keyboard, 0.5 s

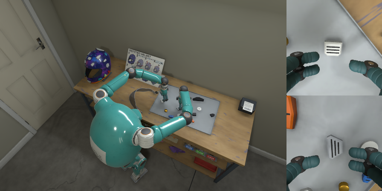R 277 1356 928, -1 100 0, 0 1 -100, 44, tips 0 -31 129, 12 30 131, -12 30 131. L 128 1354 1025, 0 100 0, -30 -1 95, 45, tips 0 32 129, 12 -31 131, -12 -31 131. Base. Camera 2211, -4 79 62, 100 5 0

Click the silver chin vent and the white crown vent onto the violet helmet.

R> a2 f30 w2 l1 L> a7 f35 s4 e1
